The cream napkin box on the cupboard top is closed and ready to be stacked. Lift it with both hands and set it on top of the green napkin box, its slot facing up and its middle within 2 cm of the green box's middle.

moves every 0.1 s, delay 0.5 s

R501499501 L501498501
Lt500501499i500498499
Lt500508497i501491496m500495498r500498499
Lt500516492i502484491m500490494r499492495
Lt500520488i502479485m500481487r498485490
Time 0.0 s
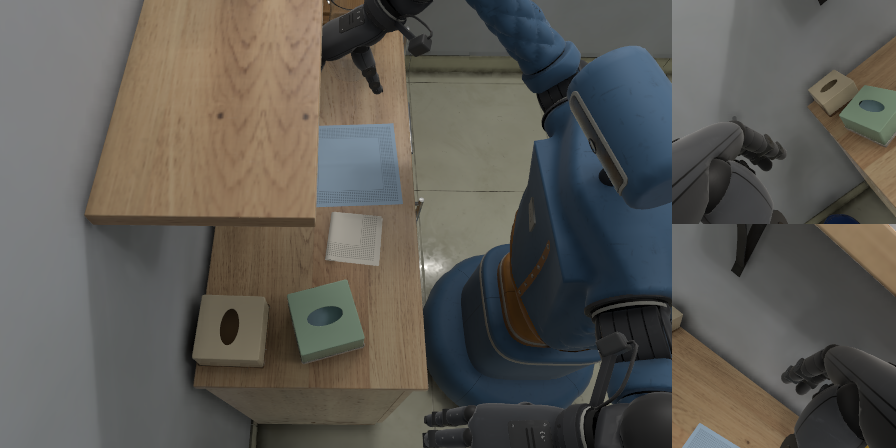C564 R502653386500600500400500502096t517487622i529606624m506607625r482607621e561641446 L544663258500600500600500499096t517513622i529394623m506393625r482393621e602670214

Lt500517488i502483487m500481486r498483488
hold
Lt500505495i501495494m500493494r499492494
Lr499494495
Lt500501498
Ri500501500
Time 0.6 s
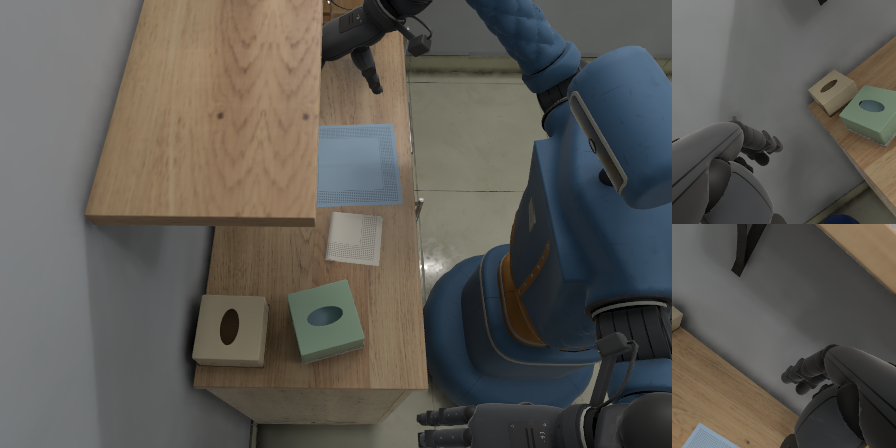C564 R502653386500600500400500502096t517487622i529606624m506607625r482607621e561641446 L544663258500600500600500499096t517527615i531381617m506383619r481386616e602669214

Rt500495498i501507497m500503498r500501499
Rt500486493i501513493m500511494r499507496
Rt500480488i502519488m500519488r499514492
Rt500481487i502518487m500519486r498516490
Rt500488490i502514489r498516488
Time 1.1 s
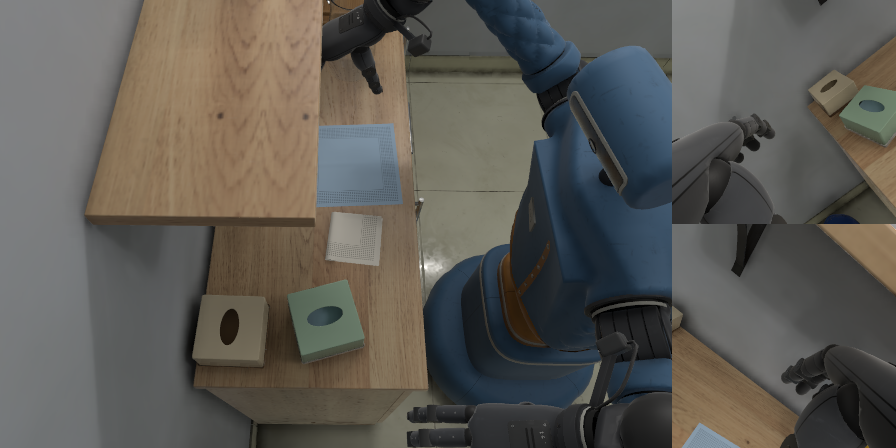C564 R502653386500600500400500502096t517487622i529606624m506607625r482607621e561641446 L544663258500600500600500499096t517537606i532371606m506369608r480370605e602669214

Ri501508492m500507494
Ri500504495r499507493
Ri500501497
R502501500499501500500t500499499m500501499 L499500502501499500500
R502506496496503498500 L494501503503498499500
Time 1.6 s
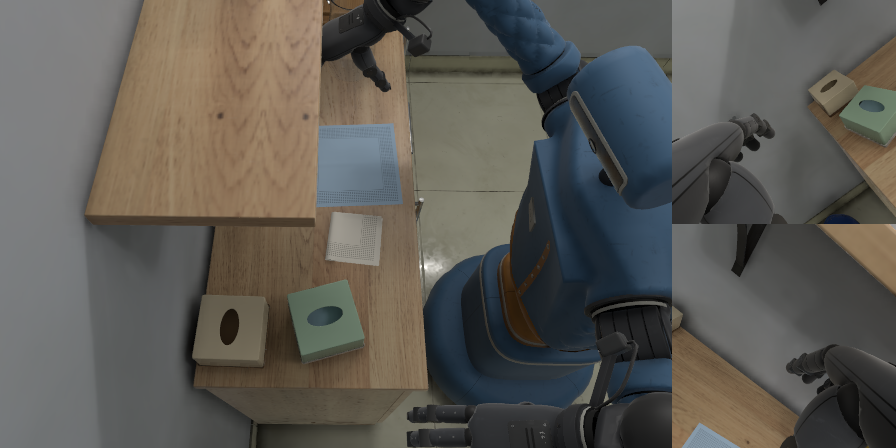C564 R502653386500600500400500502096t517472615i531622615m506624614r481619614e561641446 L544663258500600500600500499096t517536607i532370606m506369607r480369604e602669214

R501512492492505497500 L488503504506496497500
R500518488489506496500 L482505506509494496500
R500521485487508495500 L478507507511493495500
R499523483486509494500 L475507507512493494500
R498522482486509494500 L474508507512492494500
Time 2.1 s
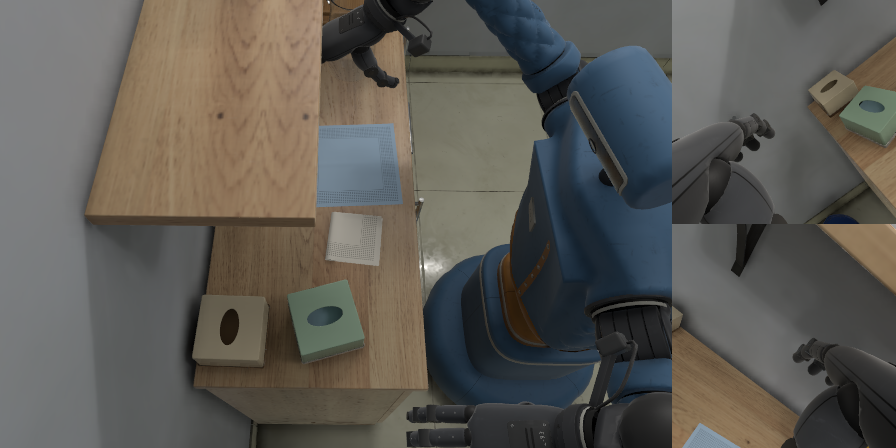C564 R502654385501600499400501503096t517463606i532629606m506631608r480631604e561642446 L543663258500600501600500500096t517536607i532370606m506369607r480369604e601669214

R497521482486509494500 L473508508513492495500
R495520481485509494500e491514499 L472508508513491495500
R493519480485509494500 L471509508514491494500
R492518481486509495500 L471509508514491494500
R491517480487509495500 L472509508514491494500
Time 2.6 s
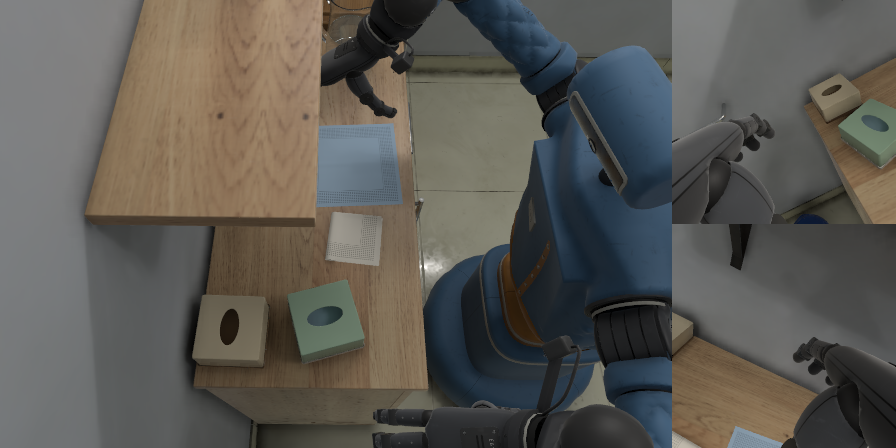C564 R501664377507597478402511514096t517463606i532630606m506631607r479631604e557648447 L533667261508598519599490509096t517536607i532370606m506369607r480369604e597669215

R491515480487508494500 L472508508514491494500
R490514481486508495500 L472509508513491494500
R488513481486509495500 L472509508513491494500
R487512480487509495500 L472509509514491494500
R486511479487509495500 L472509509514491494500
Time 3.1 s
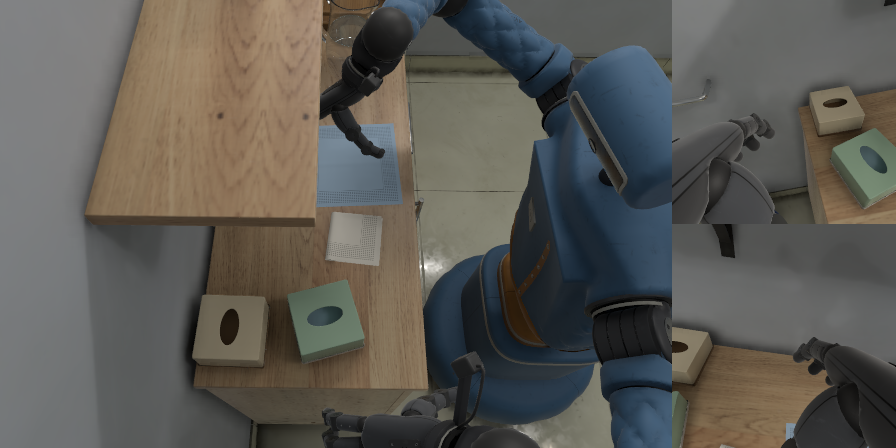C564 R498675365512587451407527526096t517463606i532630606m506631607r479631604e552655447 L517672266515588545594474521096t517536607i532370606m506369607r480369604e589668218

R486510480486509495500 L473510509514491494500
R485509480486509494500e492512487 L473510509514491494500
R484508480486509494500 L473510509513491494500
R484508480486509495500 L473511509513491494500
R483508480486509495500 L473511510514490494500
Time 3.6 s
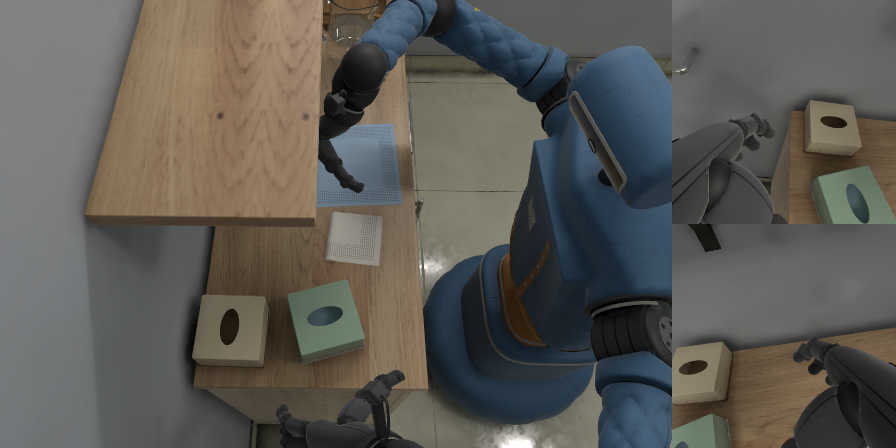C564 R491683353510570429416544532096t517463606i532630606m506631607r479631604e547664443 L500677271515571569586456526096t517536607i532370606m506369607r480369604e581669221

R482507479486509495500 L474511511514490494500
R482507479486509495500 L475512511513491494500
R482506480486509494500 L476513511513491494500e484508512
R482506481486509494500 L476513511513491495500
R484505483487509495500 L479511510512492495500
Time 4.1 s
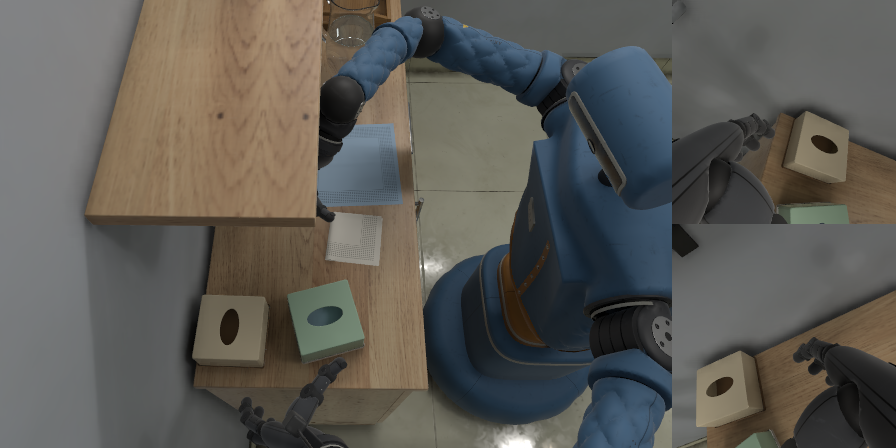C564 R480689339502546411428563531096t517463606i532630606m506631607r479631604e542673434 L482684277509546588573436525096t517536607i532370606m506369607r480369604e569674227

R487503486490507497500 L485509509509494496500
R492501491493505498500 L491506507506496497500
R498500497 L496502503
L500499502501499500500
hold
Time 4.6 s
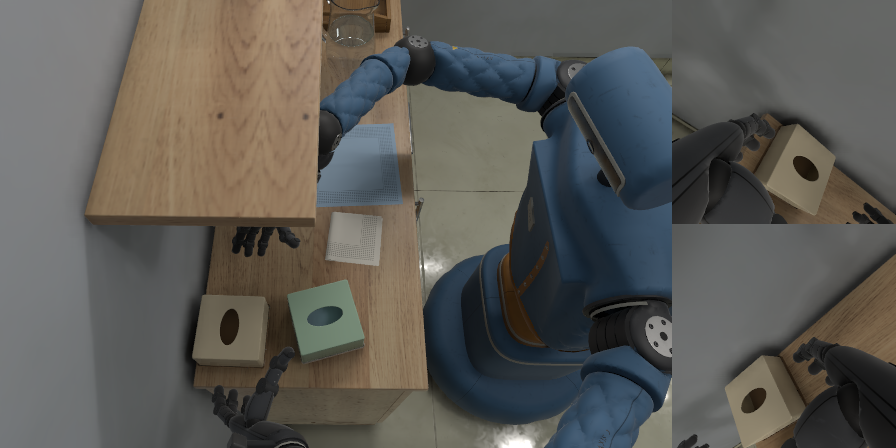C564 R470692328492524403440576524096t517463606i532630606m506631607r479631604e539680426 L469690283498524597562424519096t517536607i532370606m506369607r480369604e563677232

R501498501
hold
hold
hold
hold
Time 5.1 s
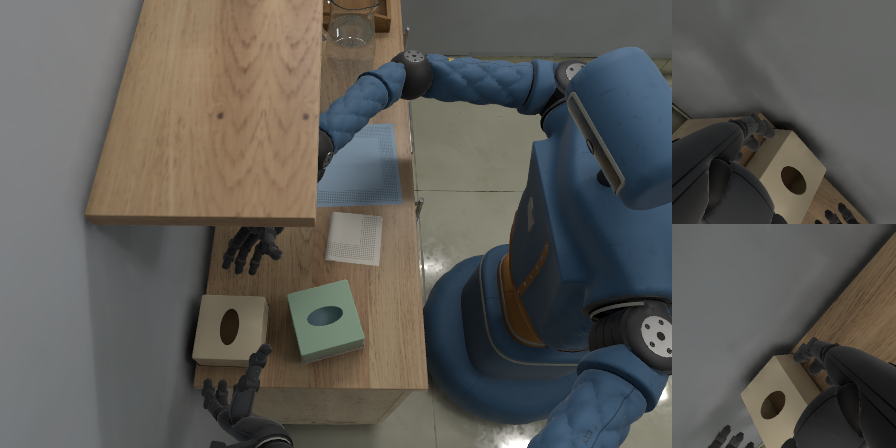C564 R465693323485514402445581520096t517463606i532630606m506631607r479631604e538683422 L463693285493513599557419515096t517536607i532370606m506369607r480369604e560681234

R503498502 L503497502
R503497502
R503497502 L502497502
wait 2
L502498501
R500501500 L501501502
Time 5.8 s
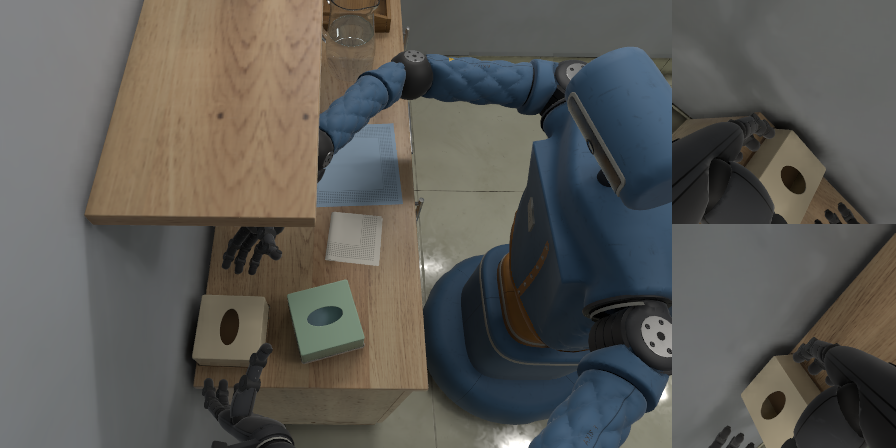C564 R465693323485514402445581520096t517463606i532630606m506631607r479631604e538683422 L463693285493513599557419515096t517536607i532370606m506369607r480369604e560681234

R498508497499500500500 L499507504
R496515494499501500500 L497514507501499500500
R496519491498502500500e499509488 L497519511501498500500
R497518487 L499518514501498500500
R499511486 L500511515
R501505487 L501505515
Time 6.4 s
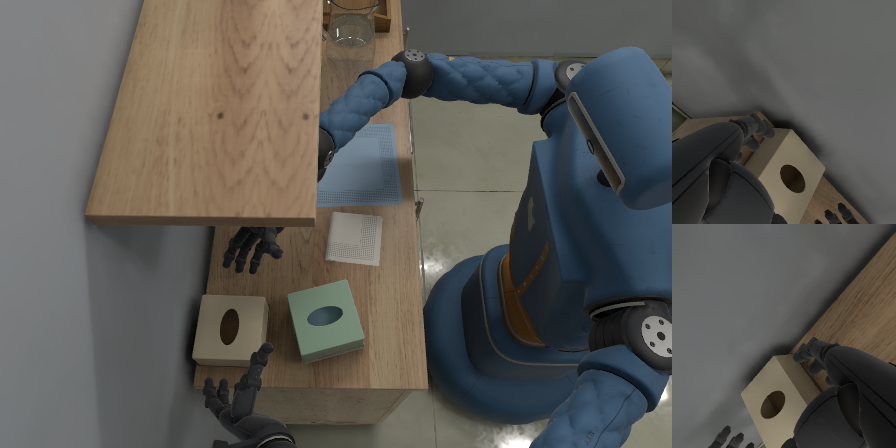C564 R465693323485514402445581520096t517463606i532630606m506631607r479631604e538683422 L464693286493513599557419515096t517536607i532370606m506369607r480369604e560681234

R501501490 L502501513
R502499493 L502499510
R502498495 L502498507
R502498495m500499501 L502498507
hold
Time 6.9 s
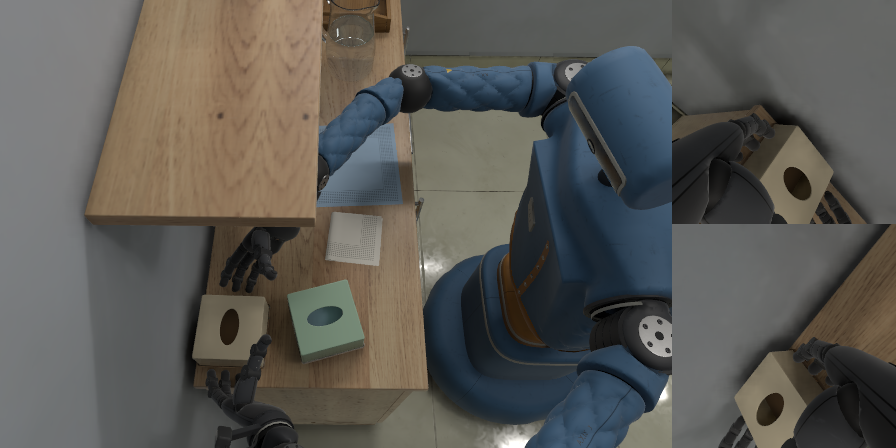C564 R462702317483512402445581519096t517463606i532630606m506631607r479631604e538687416 L462702291490512599557419515096t517536607i532370606m506369607r480369604e559685234

Rm500497503 Lm500503502
Rm500496503r500500501 Lm500503503
Ri500500501 Lm500504503
Rm500495503 Li500501501
R503499496 L502499506m500505503
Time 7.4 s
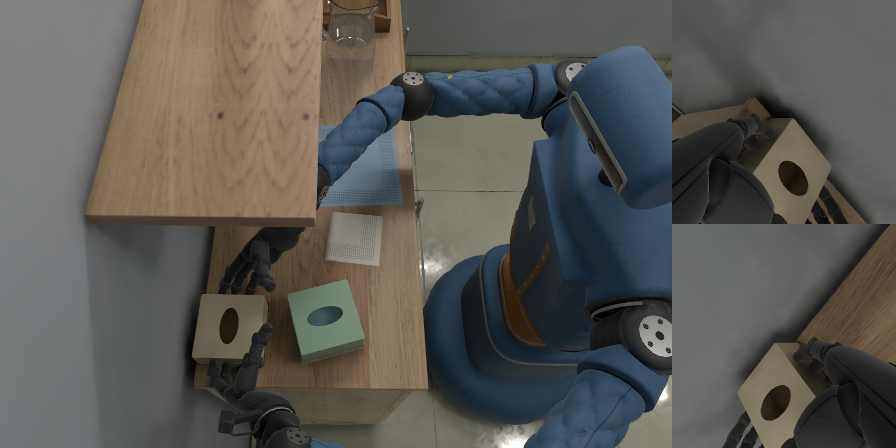C564 R462702313482513402445581521096t517463606i532630606m506633606r479631603e538687411 L462702295490513599557419517096t517536607i532370606m506367606r479369604e559684235

R504498496m500495504 L502498507
R504495496m500495504 L502495507m500505504
R504490496i500499500m500494504r500499500 L502489507
R505481496m500493504 L503481506i500501501m500506504e497493505
R508472496i500499500 L506472506m500507504
R510465497m500492505 L508465507m500508505
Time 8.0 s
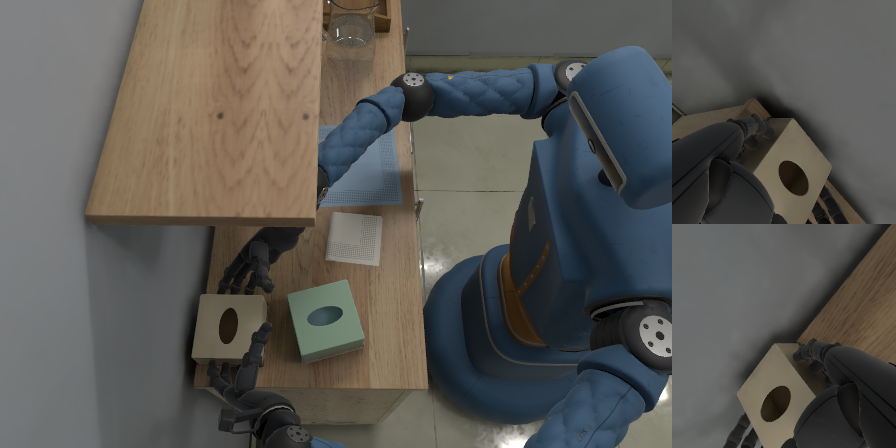C564 R461703313482514403445581522096t517463606i532630607m506633606r479631604e538686411 L462703295489514598557419517096t517536607i532370606m506367606r479369604e559684235

R512463497m500492505 L510463507
R514468497m500491505 L512468508m500509505
R514476497e502491502 L512477507
R509487497 L508487507m500510505
Rm500490506
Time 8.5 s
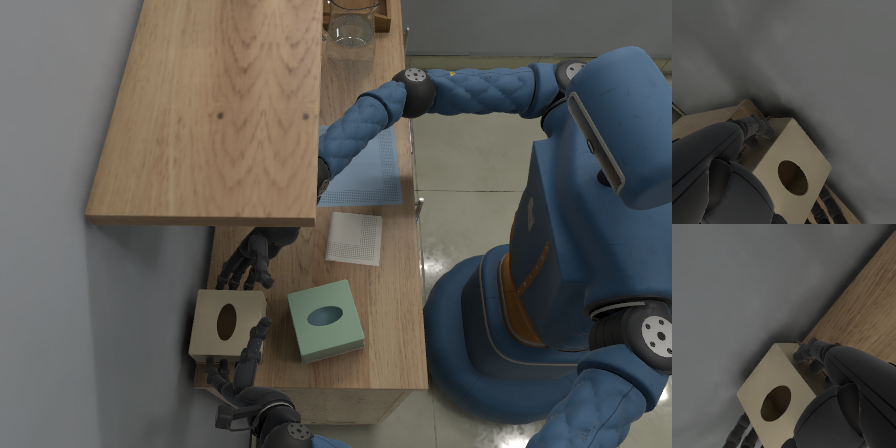C564 R462695313482514403445581522096t517463606i532630606m506633606r479631604e538683410 L462695295489514598556419518096t517536607i532370606m506366606r479369604e559681235

Li500501501m500510505
Rm500490506 Lm500510506
Rm500489506
R509494497 L508494508503501500500
R517491498497496501500 L517491510503499500500
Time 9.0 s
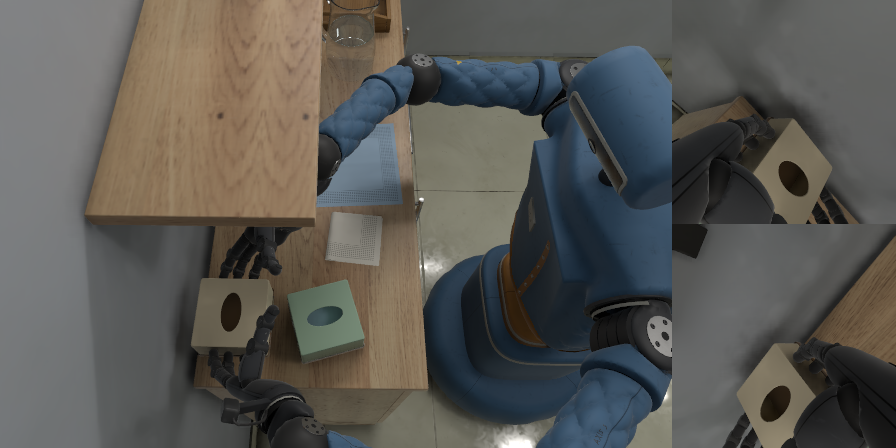C564 R466684314481514403445581522096t517463606i532630606m506633606r480631604e539676412 L466683295489514598556419518096t517536607i532370606m506368606r479369604e561675234

R527489500497492501500m500489506 L530489511502496500500m500510506
R537488502497490500500m500488506 L541488513503494500500e529496478
R543489503497489500500 L548489515503493501500e532495478
R546491503497488500500 L551492515503493501500i500500499
R546495503497488500500e501506522 L551496515503493500500i500499499
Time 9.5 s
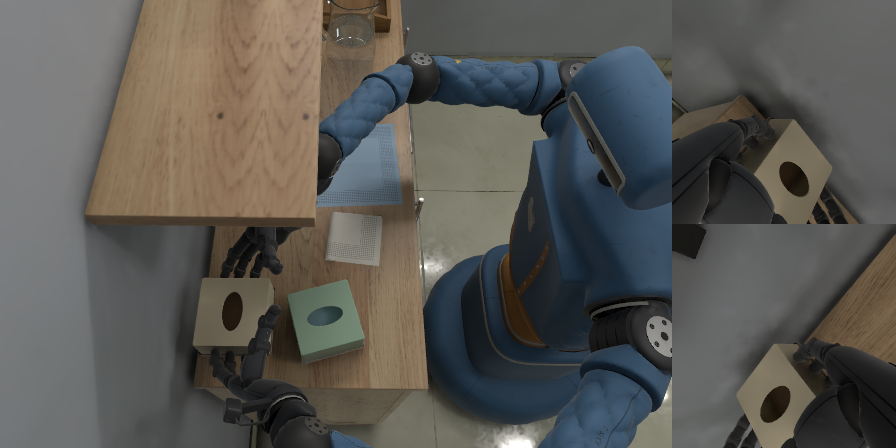C564 R467683314482514403445581522096t517463606i532630606m506633607r480630604e539675413 L468683296487514598556419519096t517536607i532371607m506368607r479369604e562675233

R544500502497488500500e501508520 L549500515503493500500m500511506
R538505502497489499500e501512517 L542505514503495500500
R530510500497491499500m500489506 L531511512503497500500
R520513498 L519513510503499500500
R511513497496496499500 L509511508
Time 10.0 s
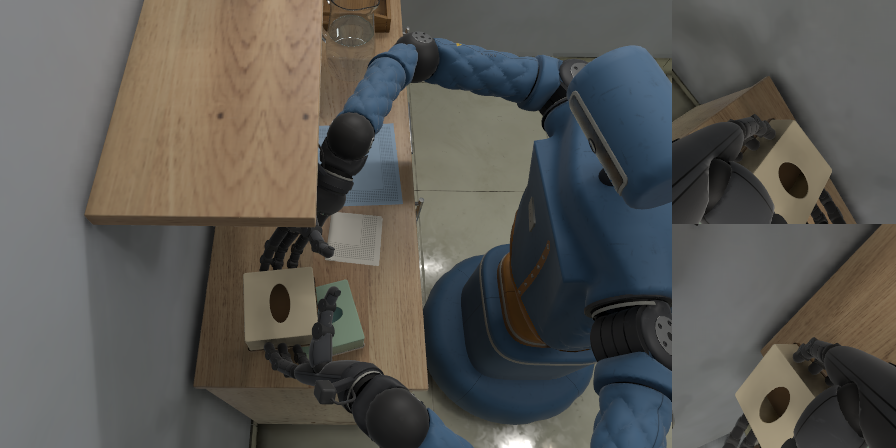C564 R487679318497515401442581514096t517463606i532630606m506631607r480630604e540675425 L490679299472514595553420527096t517536607i532371607m506368607r479369604e579673221

R507508496m500488506 L503508507m500512506
R506504495497497500500 L501505506
R506502495m500488507 L502502506
Lm500512506
hold
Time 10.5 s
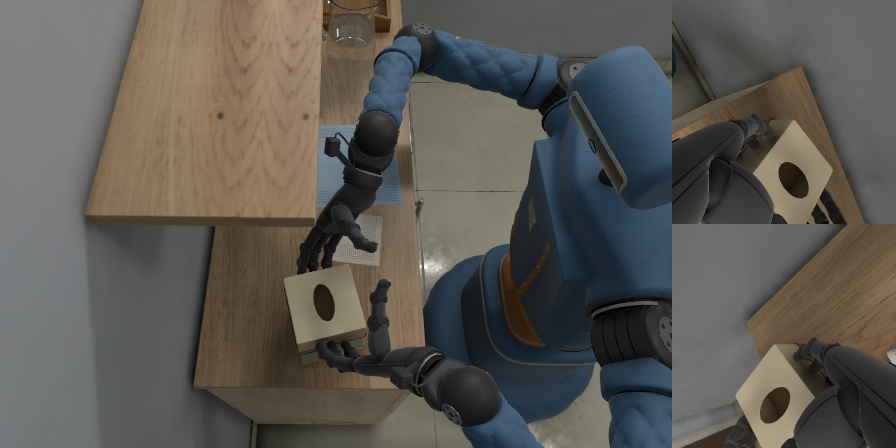C564 R501685320508515401441581508096t517463606i532630606m506632607r480630604e541678434 L506685302461514591549419533096t517536607i532370606m506368607r479369604e591677215

L501499507503502501500
hold
hold
R505498498 L502498504
R504498501 L503498500m500510506
R503496507m500490505 L505496495
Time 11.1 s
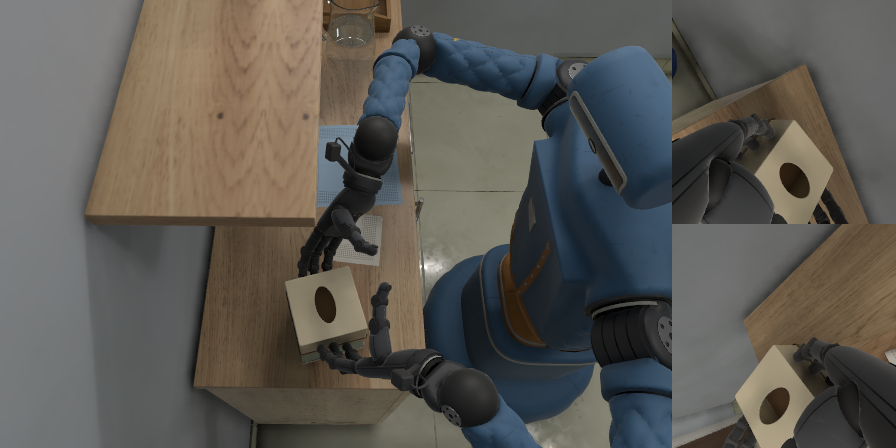C564 R501688320508515401441580507096t517463606i532630606m506631608r480630604e541680435 L506687302462514591549419533096t517536607i532370606m506369607r479369604e592678215

R503494514m500492504 L508494489m500507504
R503491523m500497501 L513491483m500503501
R504488530m500507496 L518487478m500494496
R508482533m500510495e510496526 L523481477m500491495
R512478532m500509495e511493525 L525478479m500492496
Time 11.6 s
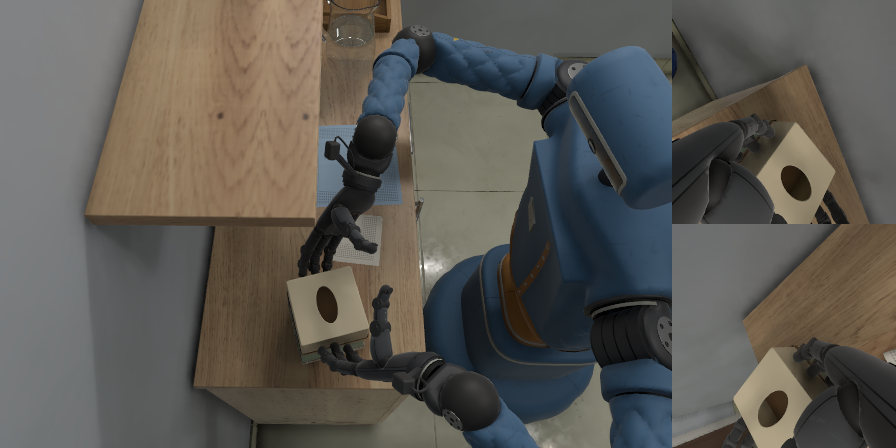C564 R501687322509514401441581506096t517463606i532630606m506624611r480630604e541681437 L507687300462513592549419532096t517536607i532370606m506375611r479369604e594679214

R512480526e509495519 L522480484
R509486519e507497514 L516485489
R504492510 L509492495
hold
R501498501 L501498501
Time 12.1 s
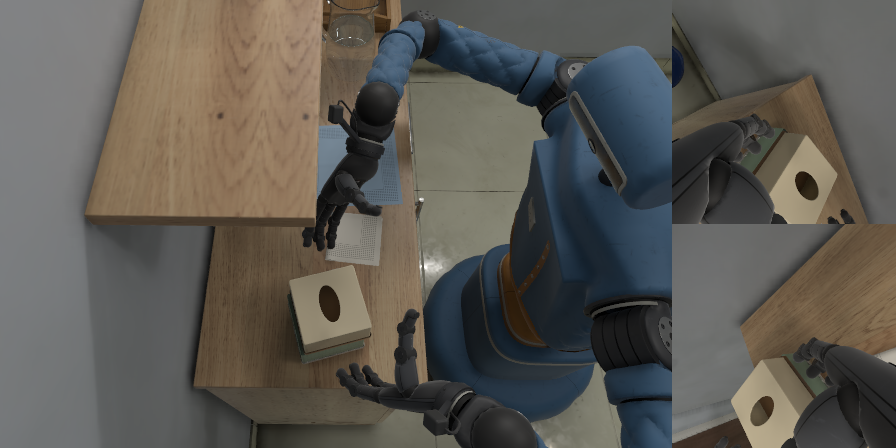C564 R505680337510512401441581504096t517463606i532630606m506630609r480630604e546679450 L517680289463511592550419530096t517536607i532370606m506371608r479369604e607684211

hold
hold
hold
hold
hold
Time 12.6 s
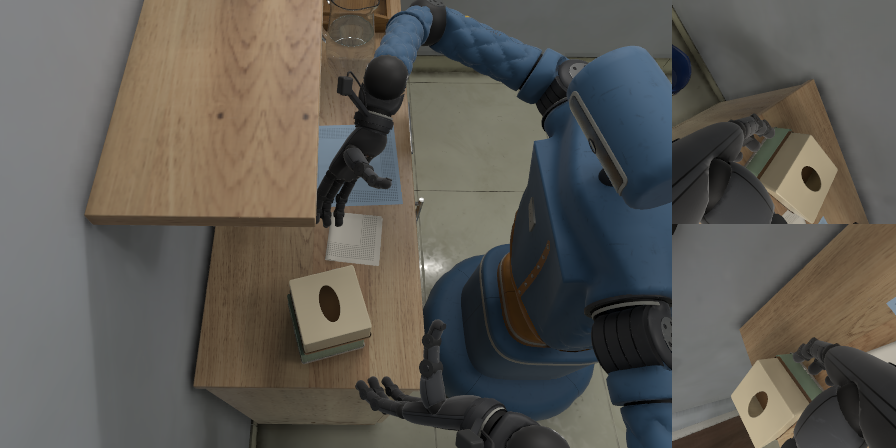C564 R507676341510512401441581504096t517463606i532630606m506631607r480630604e548678453 L521676285463511592550419530096t517536607i532370606m506369608r479369604e610686210

hold
hold
hold
hold
hold
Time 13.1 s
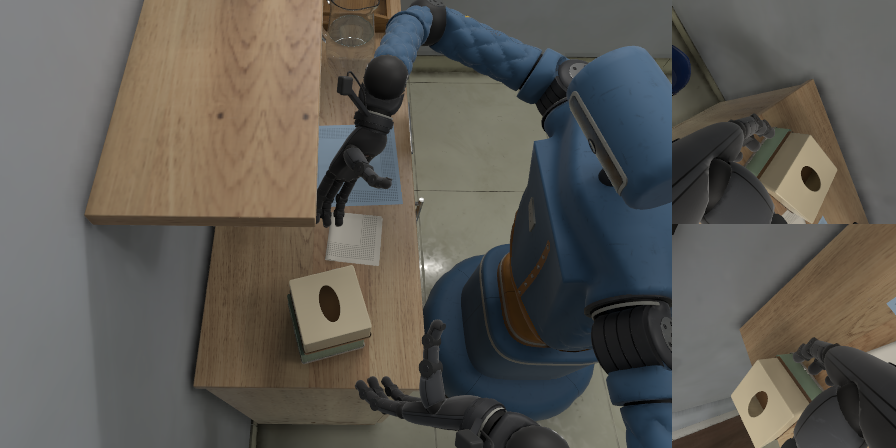C564 R507676341510512401441581504096t517463606i532630606m506631607r480630604e548678454 L521676285463511592550419530096t517536607i532370606m506369608r479369604e610686210

hold
hold
hold
hold
hold
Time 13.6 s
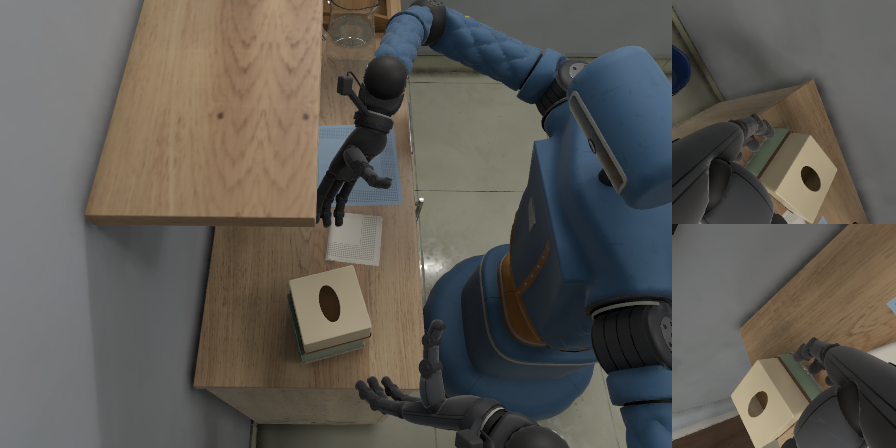C564 R507676341510512401441581504096t517463606i532630606m506631607r480630604e548678454 L521676285463511592550419530096t517536607i532370606m506369608r479369604e610686210

done
